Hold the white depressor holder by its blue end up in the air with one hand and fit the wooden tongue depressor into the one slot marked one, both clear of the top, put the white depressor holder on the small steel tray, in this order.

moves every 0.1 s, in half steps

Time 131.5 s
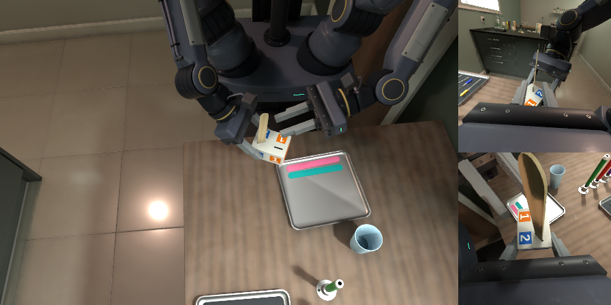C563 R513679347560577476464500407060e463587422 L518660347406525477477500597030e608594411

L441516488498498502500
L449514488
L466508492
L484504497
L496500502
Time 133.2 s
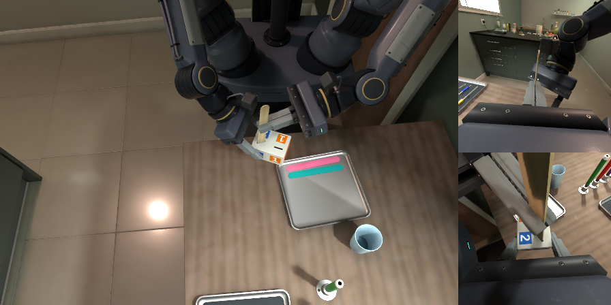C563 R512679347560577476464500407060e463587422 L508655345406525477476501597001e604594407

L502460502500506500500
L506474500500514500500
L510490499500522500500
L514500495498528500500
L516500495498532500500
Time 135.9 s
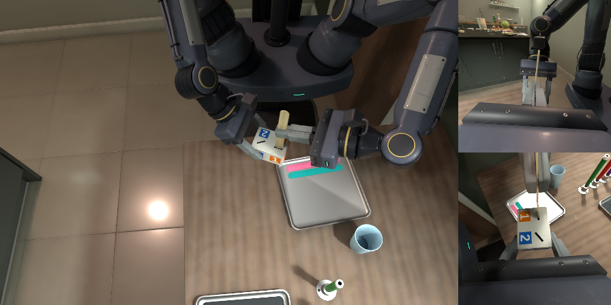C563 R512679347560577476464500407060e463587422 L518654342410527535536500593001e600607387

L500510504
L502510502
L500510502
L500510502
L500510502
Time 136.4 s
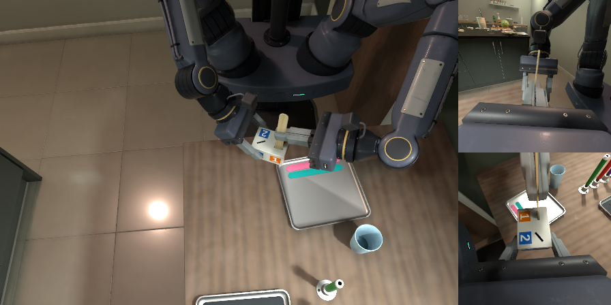C563 R512679347560577476464500407060e463587422 L518657342410527535536500593001e600608386

L502510502
L502510502
L500510502
L500510502
L500510502
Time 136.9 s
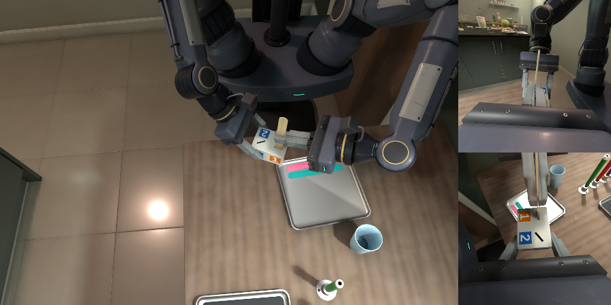C563 R512679347560577476464500407060e463587422 L518660342410527535536500593001e600609385

L500510502
L500510502
L502510502
L502506502
L500502502
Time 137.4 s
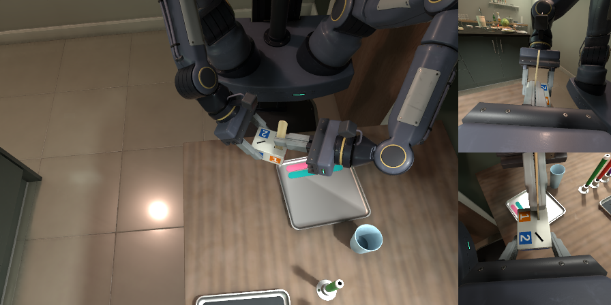C563 R513679347560577477464500407060e463587422 L518663342410526535536500593001e600610384

hold
hold
L500500502498500500530
hold
hold
hold
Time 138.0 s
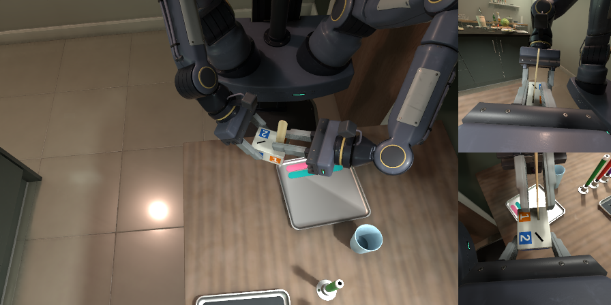C563 R512679347560577476464500407060e463587422 L518663342410527535536501593030e600610384

hold
hold
L504496500
L512494499
L529490492
L547484485
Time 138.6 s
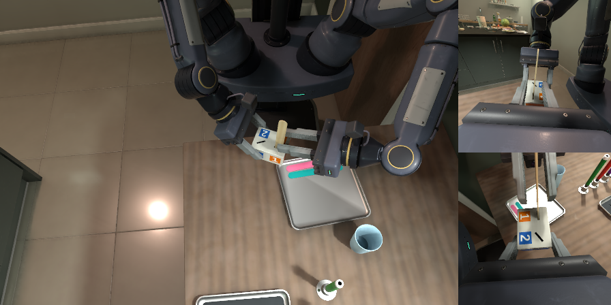C563 R512679347560576476464500407060e463587422 L522661341410527535536501593030e601610385

L555470482
L551446482
R504498500 L535424488
R512502495500498500500 L518410497
R527508486500496500500 L504410502
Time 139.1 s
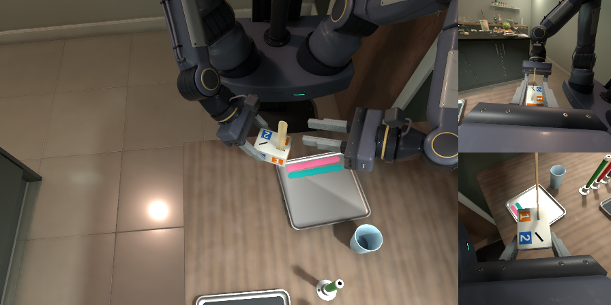C563 R514680346560577477465500406060e464587421 L532644337410527535536501593030e604607389

R546516475500494500500 L498418502
R563524464500492500500 L498434502
R577528457500490500500 L500456502
R583530456498488500500 L500474502
R583530454498488498500
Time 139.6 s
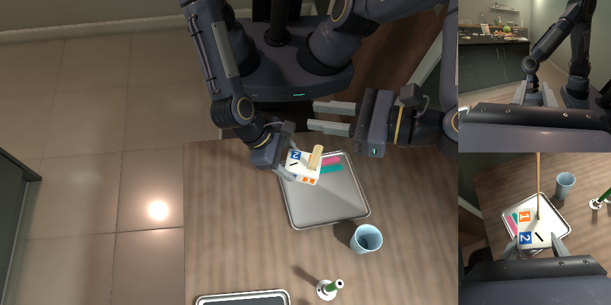C563 R533687335561577483473500404060e475592405 L531631337410527535536501593030e603604392

R579536455498488498500
R571546461500490498500
R554556470500492500500 L500498504
R531562482
R508556495
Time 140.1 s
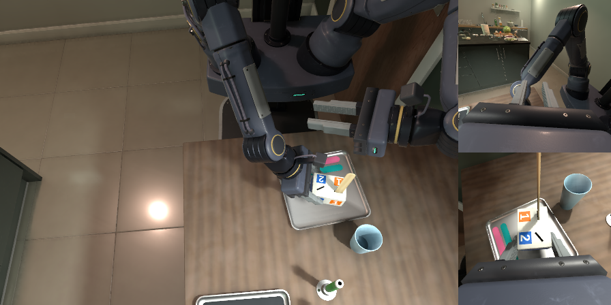C563 R547701327562577488480501402060e487604388 L532631337410527535536501593030e603603392

R500544502498500498500
R498532502
R498518502
R498506502
hold
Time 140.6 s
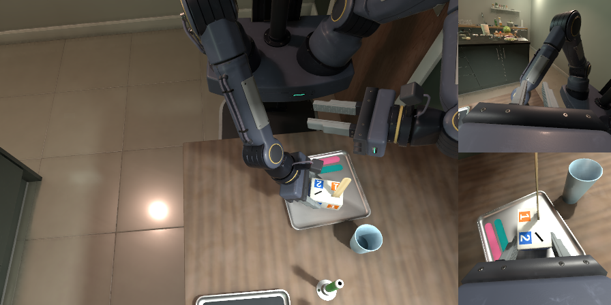C563 R547709327563577487480500402060e486608384 L531631337410527535536501593030e603603392

hold
hold
hold
L498500502
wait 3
R500500502 L498498502
R500502502500500500522
hold
hold
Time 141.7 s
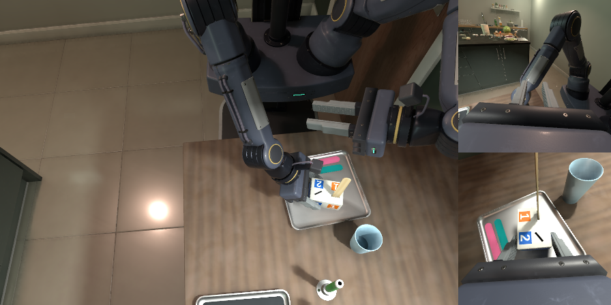C563 R548709327563577488480500402065e486608384 L531631337410527535536501593030e603604392

hold
hold
hold
R498498502
R492492503
R484484505
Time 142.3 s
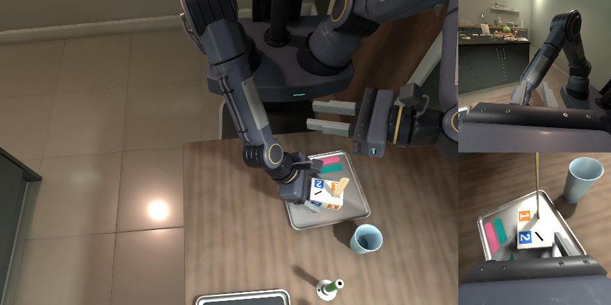C563 R547709327563577488480500402082e486607384 L531631337410527535536501593030e603604392

R467472508
R453460511
R441448512
R435442514e471466544
R437444514
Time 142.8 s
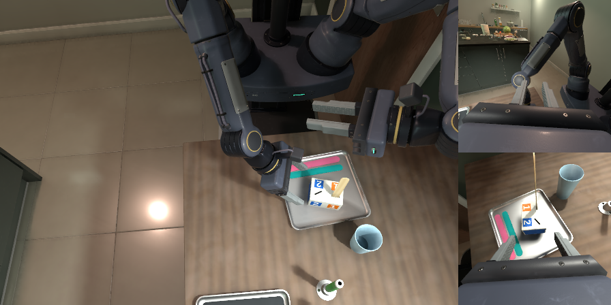C563 R534698329563577487480500402082e478600392 L531631337410527535536501593030e603604392

R447452514
R461466509
R477482506
R490490503
hold
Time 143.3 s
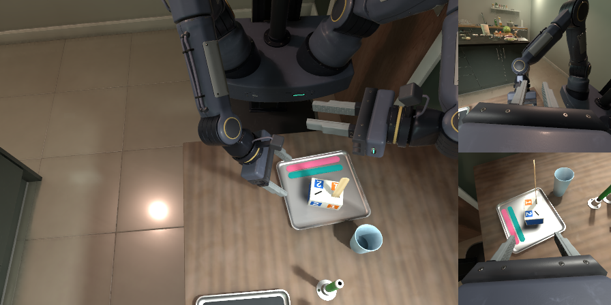C563 R525690331563577487480500402082e474596399 L531631337410527535536501593030e603604392

hold
R500500502
hold
hold
hold
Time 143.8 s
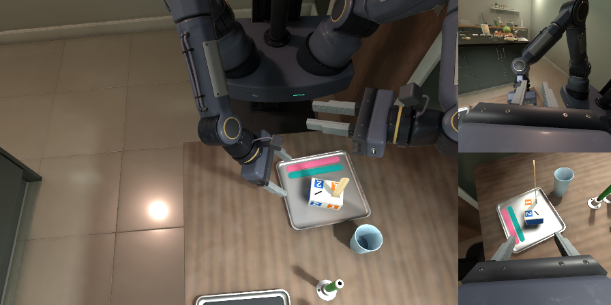C563 R525690331563577488480500402082e474596399 L531631337410527535536501593030e603604392

hold
hold
hold
hold
hold
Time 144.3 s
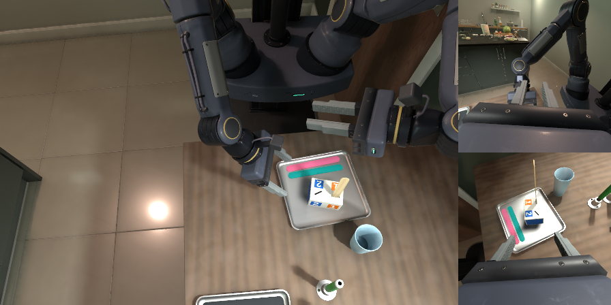C563 R525690331563577488480500402082e474596399 L531631337410527535536501593030e603604392

done
